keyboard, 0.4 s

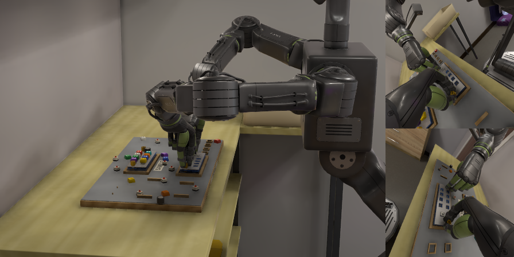R 1 528 1775, 1 100 0, -48 0 -88, 4, tips 15 36 124, 24 52 125, 6 59 125, -10 40 66, -21 39 59. L -24 526 1639, 0 100 0, -38 0 -93, 5, tips 16 -36 124, 24 -57 126, 6 -54 125, -10 -40 65, -21 -39 59. Base. Camera 581, 0 26 97, 100 0 0

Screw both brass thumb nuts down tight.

R> f1 e27 x4 thumb 0 3 -1 index 0 -2 -1 middle 0 -2 -1 ring 0 0 -3 little 1 1 -3 L> f1 w1 e26 x5 thumb 0 -4 -2 index -1 3 -2 middle -1 2 -1 ring 0 0 -3 little 1 0 -2
